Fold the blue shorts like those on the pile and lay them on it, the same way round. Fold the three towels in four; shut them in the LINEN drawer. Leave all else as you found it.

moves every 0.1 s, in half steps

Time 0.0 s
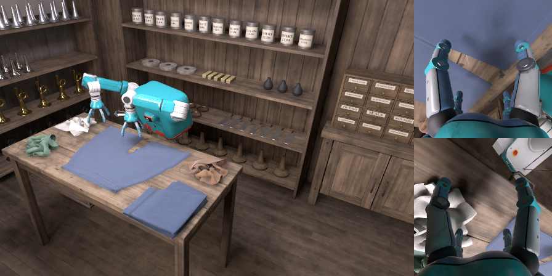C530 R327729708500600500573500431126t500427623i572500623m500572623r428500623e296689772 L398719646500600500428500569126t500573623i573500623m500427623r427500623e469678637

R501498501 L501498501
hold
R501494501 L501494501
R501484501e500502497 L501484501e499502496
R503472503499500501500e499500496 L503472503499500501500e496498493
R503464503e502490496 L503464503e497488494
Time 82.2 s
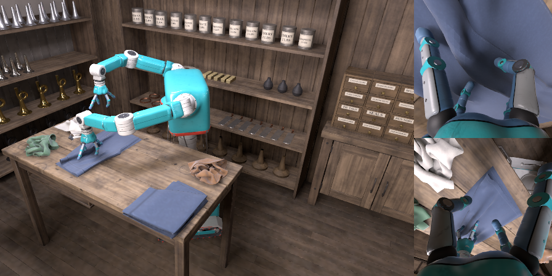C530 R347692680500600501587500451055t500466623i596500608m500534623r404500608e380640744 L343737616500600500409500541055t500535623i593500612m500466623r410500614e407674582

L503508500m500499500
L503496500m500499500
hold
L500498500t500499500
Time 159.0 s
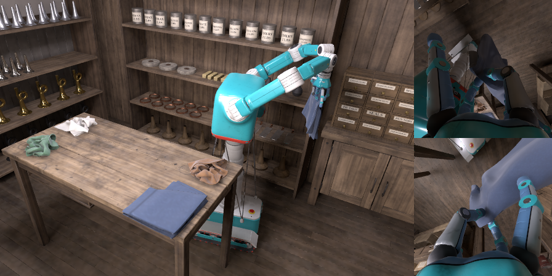C530 R657651625500600499599500484001t500497620i576500622m500512622r425500622e599610580 L671652674499600500599501485002t500510620i584500618m500495618r424500622e649620742

B571575477
B568574477
B563573477
B558572477
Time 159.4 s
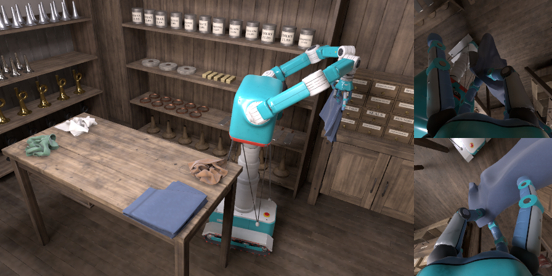C530 R682651618500600499599500484001t500497620i576500622m500512622r425500622e625610573 L696652667499600500599501485002t500510620i584500618m500495618r424500622e675620735

B554571477
B547571477
B540570477
B534570476
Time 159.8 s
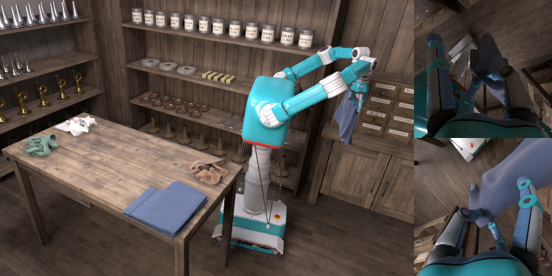C530 R699651614500600499599500485001t500497620i576500622m500512622r425500622e642610568 L712652663499600500599501485002t500510620i584500618m500495618r424500622e692620731

B526569476
B518569476
hold
L493494501
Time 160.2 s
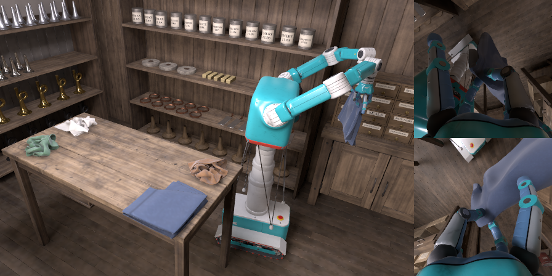C530 R700651608500600499598500479001t500497620i576500622m500512622r425500622e646610566 L716652657499600500598501479002t500510620i584500618m500495618r424500622e700620727

hold
hold
hold
hold
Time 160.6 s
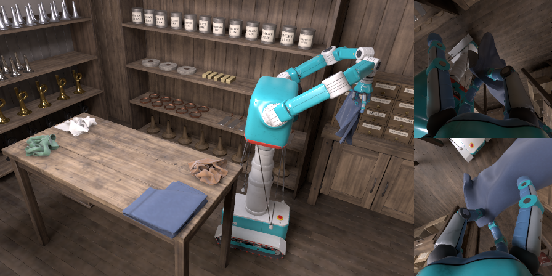C530 R702651613500600499599499484001t500497620i576500622m500512622r425500622e646610567 L716652662500600500599500484002t500510620i584500618m500495618r424500622e699620728

hold
hold
hold
hold
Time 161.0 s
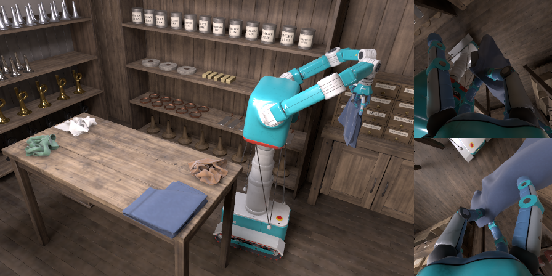C530 R697651606501600500597499476001t500497620i576500622m500512622r425500622e639610565 L715652654500600500597500477002t500510620i584500618m500495618r424500622e703620722

L498498504 B501500502
hold
R495498494500502500500 L497496494500500500500
R489492488 L492494488500504500500
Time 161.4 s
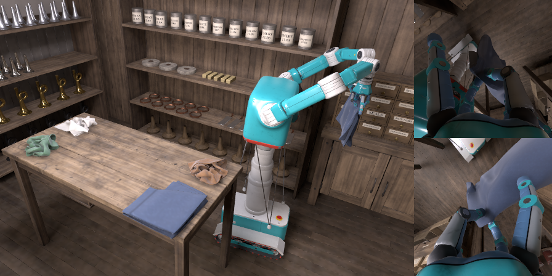C530 R697651607500600499597500477001t500497620i576500622m500512622r425500622e640610565 L714652655499600500597500478002t500510620i584500618m500495618r424500622e701620724

L499498493
L500498500
R498496504 L497494506
R498496504 L496494507500498500500
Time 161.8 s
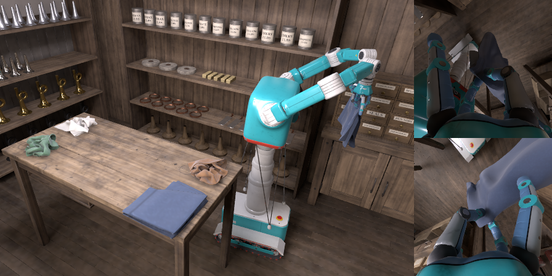C530 R698651606500600499597500476001t500497620i576500622m500512622r425500622e639610564 L715652653499600500597501476002t500510620i584500618m500495618r424500622e703620722

R501496504500498500500 L498496507
hold
R500498503 L498498504
L497496503
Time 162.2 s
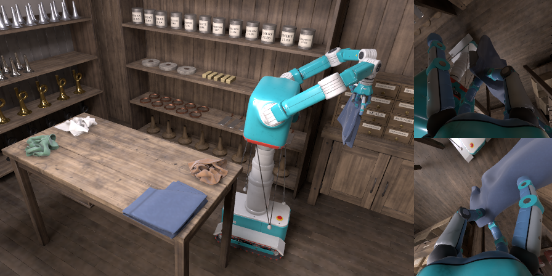C530 R698651606500600499597500476001t500497620i576500622m500512622r425500622e640610565 L715652654499600500597501477002t500510620i584500618m500495618r424500622e703620722

hold
hold
R497496500
hold
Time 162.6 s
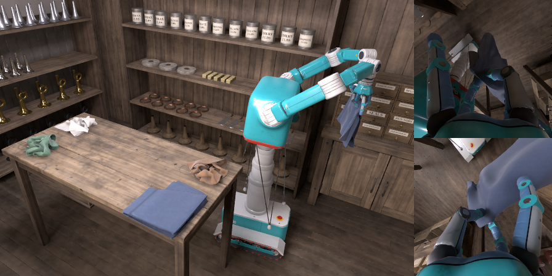C530 R698651606500600499597500476001t500497620i576500622m500512622r425500622e640611565 L716652654499600500597501477002t500510620i584500618m500495618r424500622e703620722

hold
hold
hold
hold
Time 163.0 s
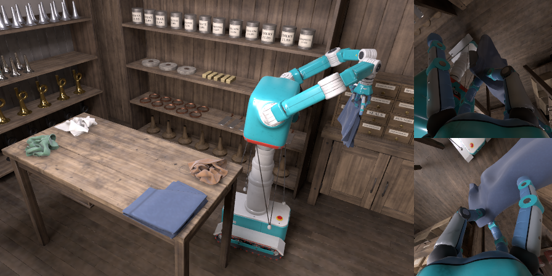C530 R698651606500600499597500476001t500497620i576500622m500512622r425500622e640610565 L716652654499600500597501477002t500510620i584500618m500495618r424500622e703620722

hold
hold
hold
hold
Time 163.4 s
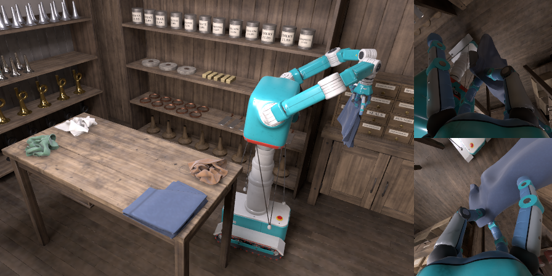C530 R698651606500600499597500476001t500497620i576500622m500512622r425500622e640610565 L715652654499600500597501477002t500510620i584500618m500495618r424500622e703620722

hold
hold
hold
hold
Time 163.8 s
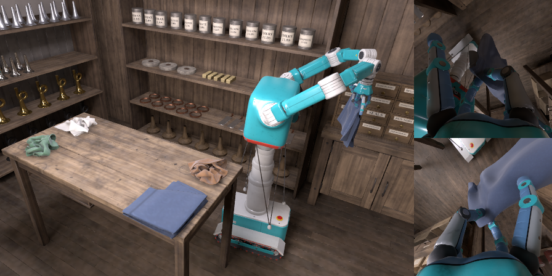C530 R698651606500600499597500476001t500497620i576500622m500512622r425500622e640610565 L715652654499600500597501477002t500510620i584500618m500495618r424500622e703620722

hold
hold
hold
hold
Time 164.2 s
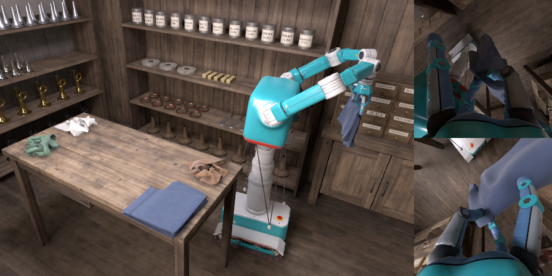C530 R698651606500600499597500476001t500497620i576500622m500512622r425500622e640610565 L716652654499600500597501477002t500510620i584500618m500495618r424500622e703620722

hold
B500500500
B502500497
B506500491
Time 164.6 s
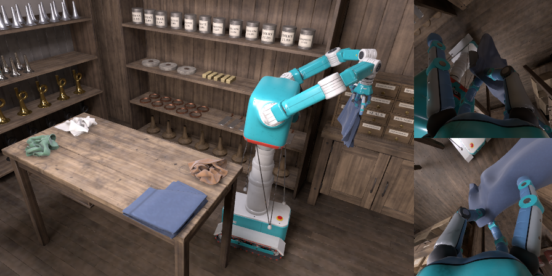C530 R699651606500600499597500476001t500497620i576500622m500512622r425500622e640610565 L716652654499600500597501476002t500510620i584500618m500495618r424500622e703620722

B511500483
B515499474
B519498468
B523497466
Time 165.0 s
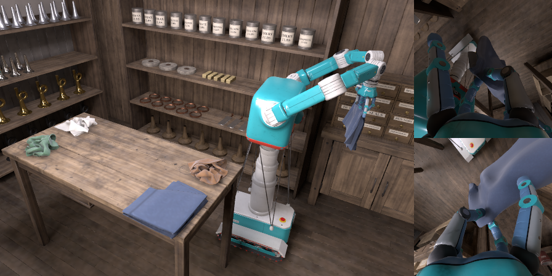C530 R700651597500600499595499468001t500497620i576500622m500512622r425500622e640610561 L721652643499600500595501469002t500510620i584500618m500495618r424500622e713620714

L500498497 B527495464
B531494461
R499498496 B535493462
B538491464
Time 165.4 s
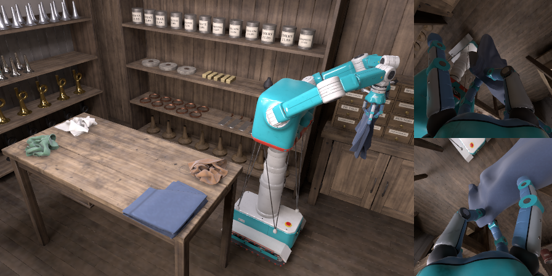C530 R701651577500600499588500453001t500497620i576500622m500512622r425500622e635611553 L730652619499600500589501453002t500510620i584500618m500495618r424500622e732620692

B541490462
B545488458
B547487454
B550485450
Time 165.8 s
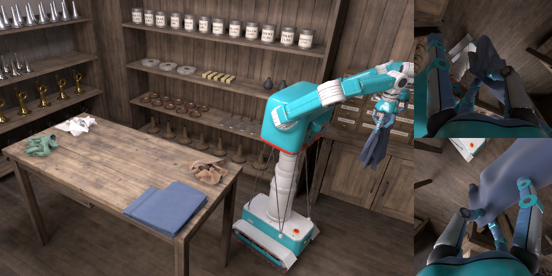C530 R701651553500600499578500437001t500497620i576500622m500512622r425500622e632611542 L737652589499600500578501437002t500510620i584500618m500495618r424500622e753620660

B552483448
B555481445
B557479442
B559477441
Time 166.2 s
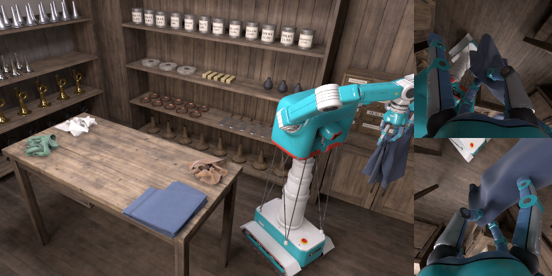C530 R695651525500600499561500421001t500497620i576500622m500512622r425500622e625611530 L738652551499600501561501421002t500510620i584500618m500495618r424500622e769620618

R497496500 B562475441
B563474439
L499498499 B564472437
B565470437
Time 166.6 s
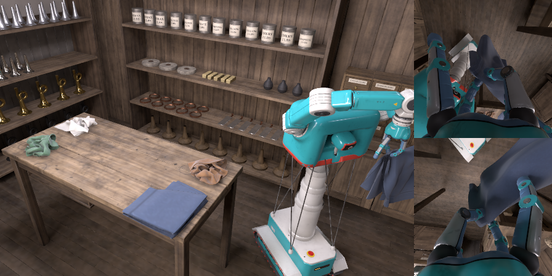C530 R681651496500600499540500408001t500497620i576500622m500512622r425500622e615611518 L730652511499600501540501408002t500510620i584500618m500495618r424500622e776620568

B565468437
B564466437
L497496500 B563464439
B561463443
